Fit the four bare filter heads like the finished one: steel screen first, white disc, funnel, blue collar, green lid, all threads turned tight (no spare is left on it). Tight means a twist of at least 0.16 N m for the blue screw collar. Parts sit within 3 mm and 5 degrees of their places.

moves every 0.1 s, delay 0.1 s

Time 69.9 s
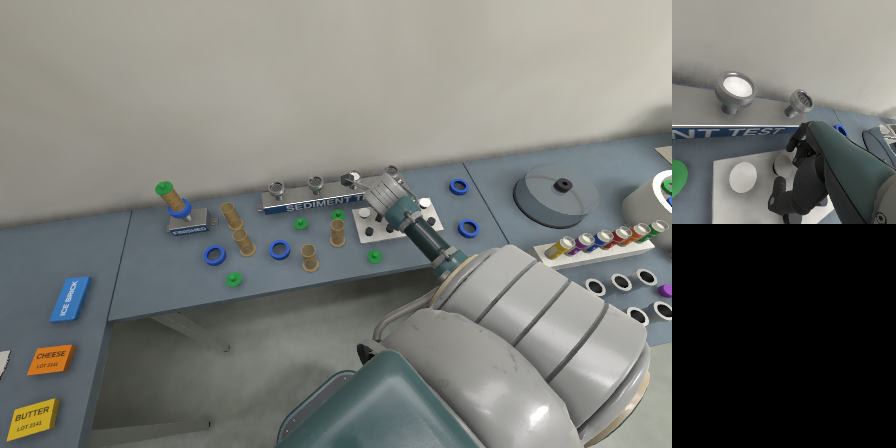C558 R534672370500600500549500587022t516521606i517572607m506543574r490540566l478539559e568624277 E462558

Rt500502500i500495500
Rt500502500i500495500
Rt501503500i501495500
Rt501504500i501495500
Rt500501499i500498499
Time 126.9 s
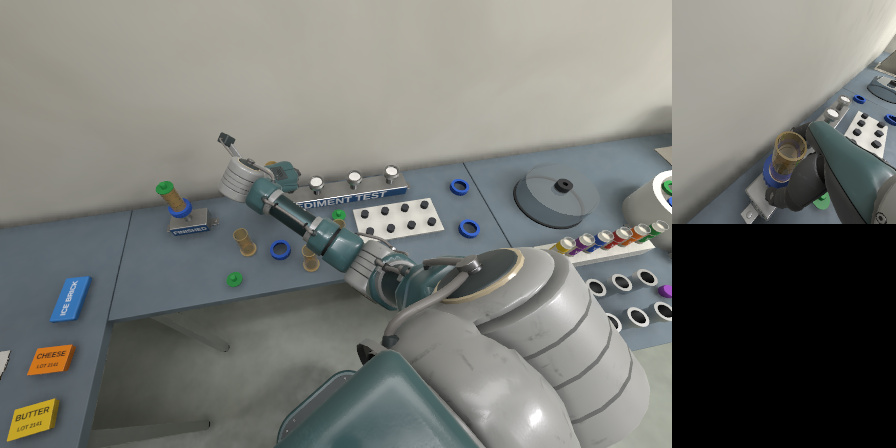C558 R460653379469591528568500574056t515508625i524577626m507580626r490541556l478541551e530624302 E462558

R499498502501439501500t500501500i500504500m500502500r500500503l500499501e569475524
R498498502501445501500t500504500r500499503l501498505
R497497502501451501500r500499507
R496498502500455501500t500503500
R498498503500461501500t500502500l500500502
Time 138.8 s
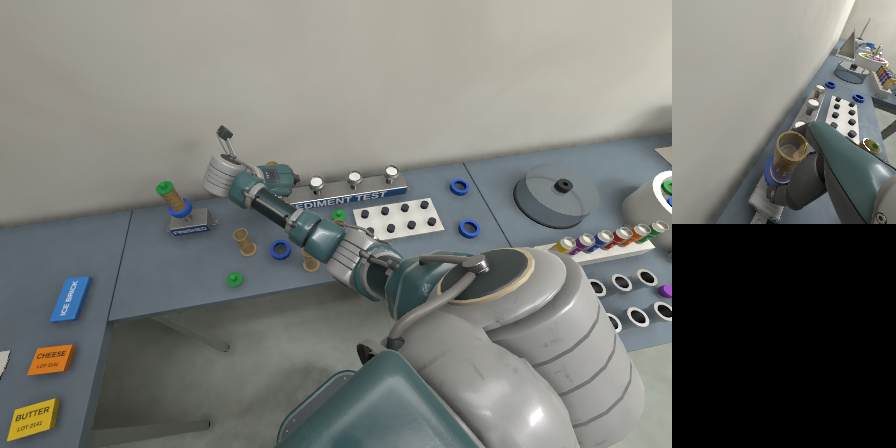C558 R460653379493591542599500516045t514512625i524571625m506574625r490540559l479540553e501617305 E462558

R499499498500517500500
Rt502519497r499501499l500501499
R500499499500502500500
hold
Rm499490497r500501499
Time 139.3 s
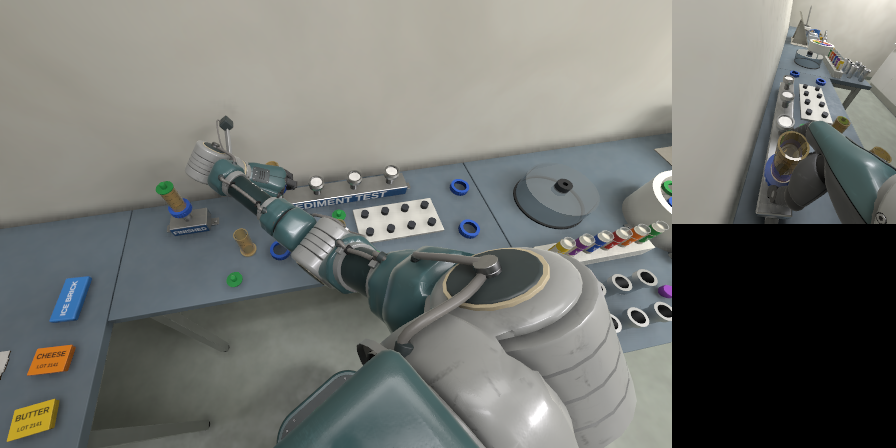C558 R460653379502591542600500494046t514512624i524571625m507574626r490541557l478542552e495613305 E462558

Rt502515499i499494499m499492498
Rt501506499i500498499m500496499
R500499499500498500500t500499500i500501500m501500500r500499501
R500499499500489500500t500499500m501501500
R501499499501478500500t500499500i500502500m500502500
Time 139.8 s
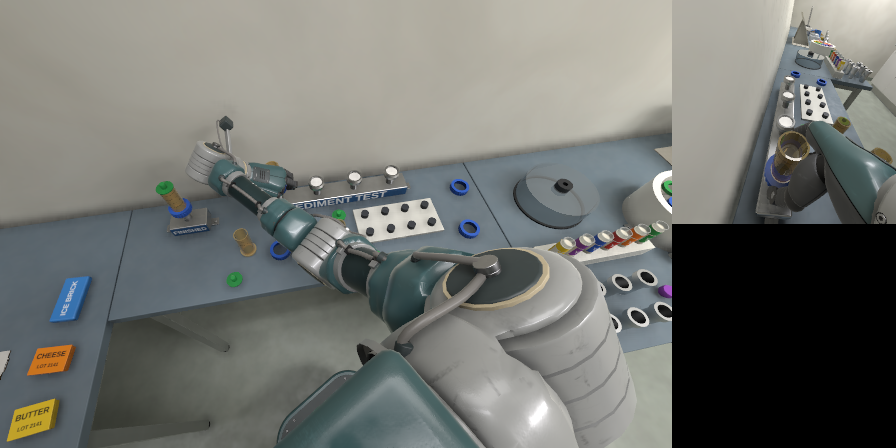C558 R460653379500591542600500500049t514510624i524573625m507576626r490541557l478542551e497615305 E462558

R503500499501462500500t500498500i500502500m500502500e550523496
R503500500501448500500t500496500i500505500m500505500l500500501
R503500500501441500500t500497500i500508500m500506500r500500503l500498504e580513503
R502499500501439500500t501499500m500504500r500499504l500499503
R500499501501438500500t501502500l501497503e577486515
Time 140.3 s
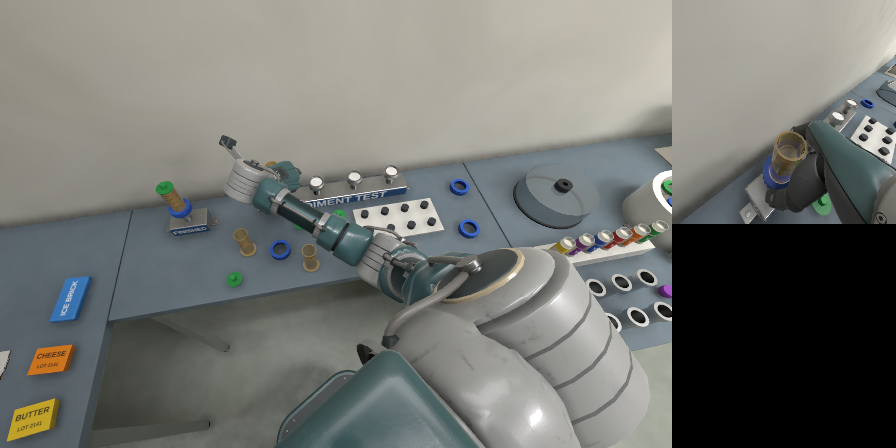C558 R460654379467591526563500578059t514507624i524581625m507582626r490540560l478540554e531622305 E462558

R498499502501439500500t501503500r500501504l501498503
R497499502501444500500t500504500r500500504l501499503
R497498501500451501500t500503500i499500500r500501503
R497498501500456501500r500500502l500500502
R498498502500460501500
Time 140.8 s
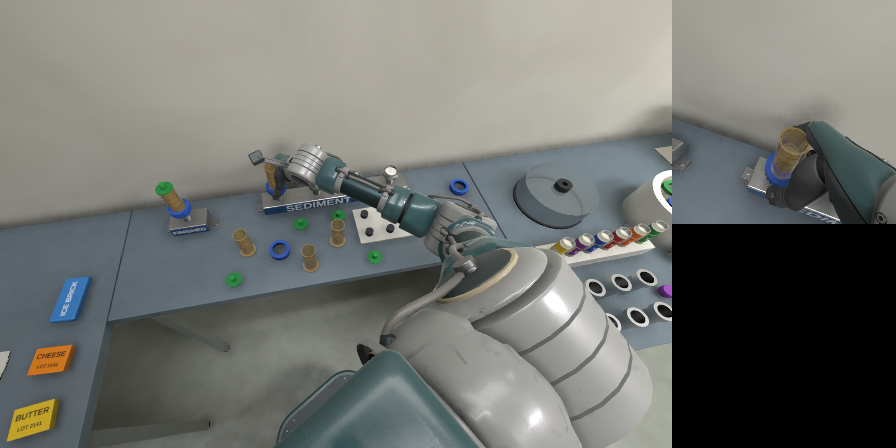C558 R458655378461591488472501596056t515511624i524582625m507582626r490541565l479539558e555608316 E462558

R499497503501466501500l500500501
R499497503501476501500r500500501
R499498501500486501500
R499498500
Rt500501500
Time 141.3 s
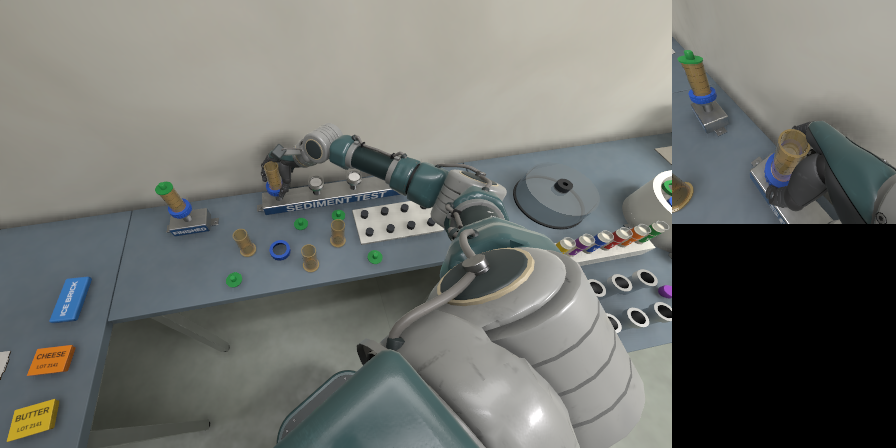C558 R458654378467591474438500578056t515511624i523582625m507582626r490540566l478538559e554600322 E462558

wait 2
Rt500501500i500495500m500494500
hold
Ri500495500m500494500
R500499498500502500500t500501500i500495500m500494500
R501499498500511500500i500495500m500494500
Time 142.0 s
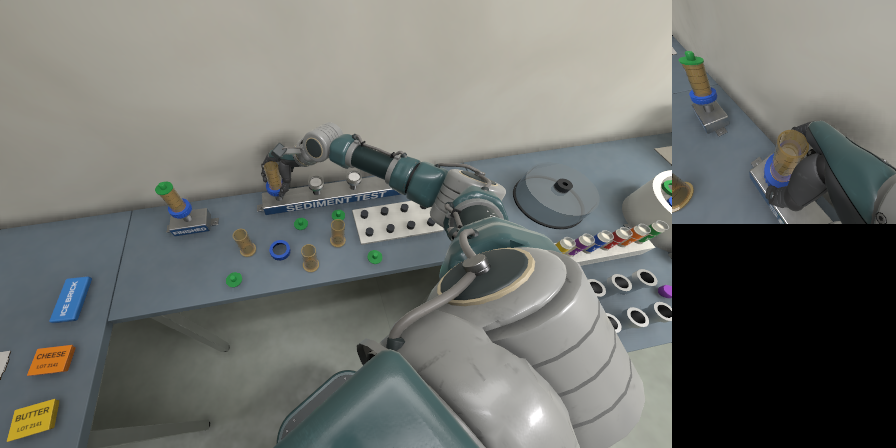C558 R458654379467591474438500579050t515511624i523576625m507576626r490540566l478538559e554600322 E462558

R502499497500521500500i500495500m500499499
R502500496500530500500t500501500i500495500
R502500496499535500500t500505500i500498500m499495499
R503500496499537500500t501512499i499495499m499491498r500500498l500501498
R503500496500545500500t501517498i499492498m499488497r500500497l501501497e475532478
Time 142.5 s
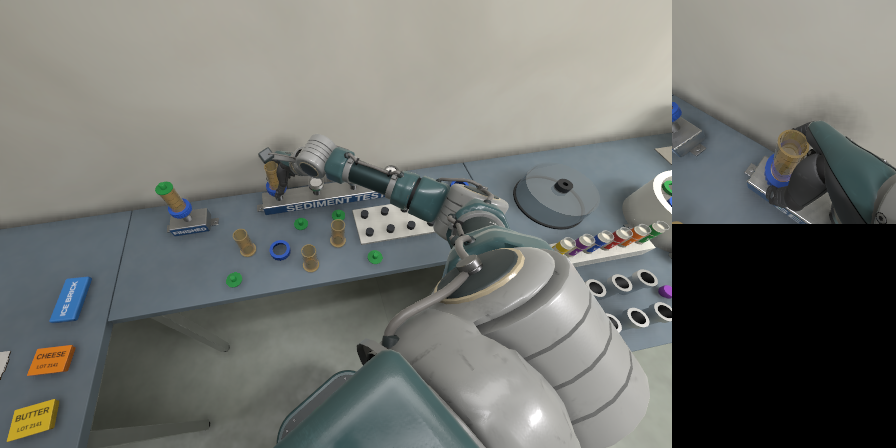C558 R458654379458590491480500598047t515512624i524573626m506576626r490540566l478539559e554609315 E462558

R503500496500555499500t501517498i499491498m500488497r500500497e456535477
R502500495499561499500i499491498r500500497l501501498e438532478
R501500495499562500500t499517498r500500497l501500498e426522482
R500499495499562499500r500500497l500500498e419508488
R499499496499562499500r500500497l500500498e415493495
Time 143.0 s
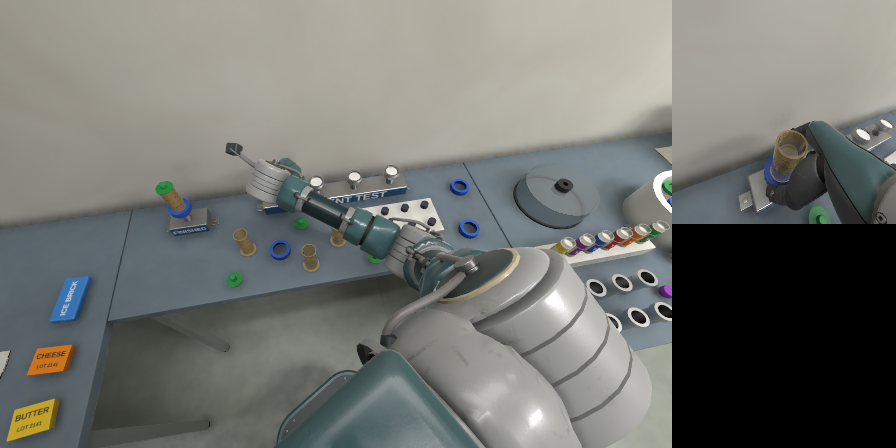C558 R459654379469590531571501570046t516512625i524572625m507574626r490541561l479540555e524622305 E462558

R498499496499555499500
R498499497499544499500i499494498r500501497l500501498
R499499498499530500500
R499499498500517500500
R499499498500508500500t502519497i499494499r499501498l500501499
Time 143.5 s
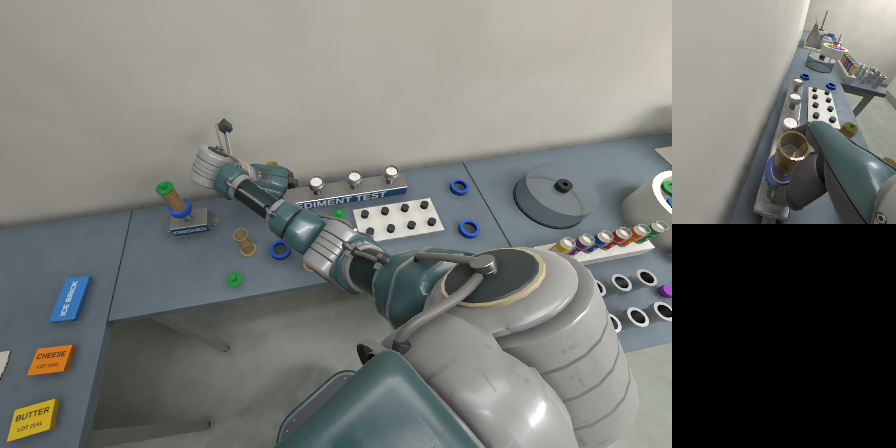C558 R460654379500591542600500498045t514512624i524571625m507574626r490541557l479541552e497614306 E462558

hold
hold
hold
Rt501512499i499496499m500493498r500501500
R500499499500497500500t500503500i500499500m500498500r500501500
R501499499500487500500t500499500i500501500m500501500r500499500
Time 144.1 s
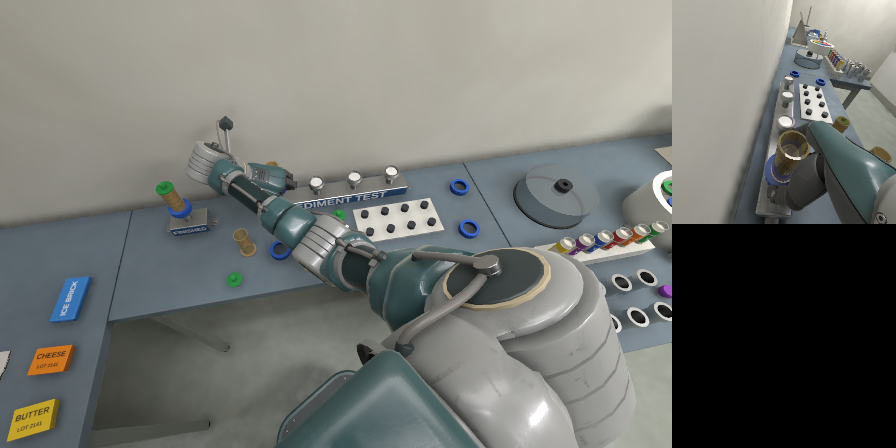C558 R460654379502591542600500494046t514512624i524572625m507575626r490542556l478542551e496613306 E462558

R502499499501475500500t500498500i500501500m500501500r500499500
R503500499501459500500t500498500i500502500m500501500e556523497
R503500500501446500500t500498500i500502500m500502500
R503500500501440500500t500497500i500507500m500507500r500499502l500499501e582510505
R501499501501439500500i500507500m500506499r500498503l500500503
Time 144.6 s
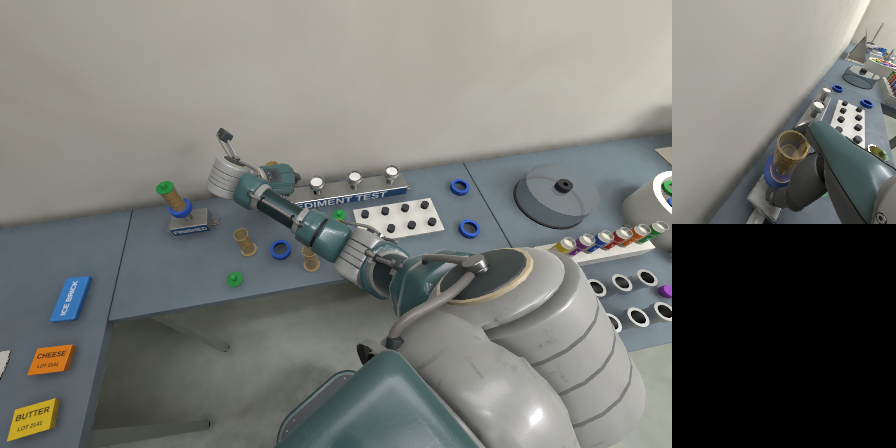C558 R460654379476591535582500557053t515509624i524575625m507578626r490542556l478542551e525622305 E462558

R499499501501439500500t500499500m500503499r500499506l500499503e576483516
R498499502501440501500t500502500r500500504l501497504
R498499502500445501500t500504500r500500503l501498504
R498498501500451501500r500500502l501499503
R498497502500457501500r500500502
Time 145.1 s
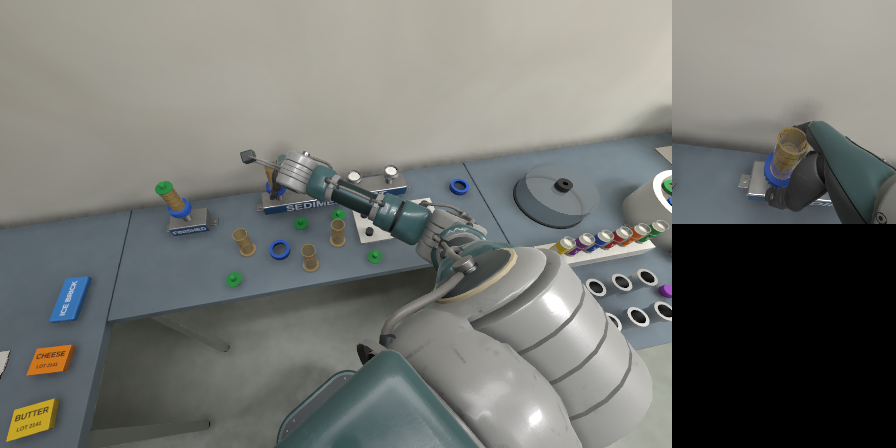C558 R458654378459591496491500600057t515510624i524581625m507582625r490540563l479539557e554609315 E462558

R498498503501462501500r500500502l500500502
R498498503501468501500t500501500r500500502
R499497502500478501500r500500502
R499497502500488501500
hold
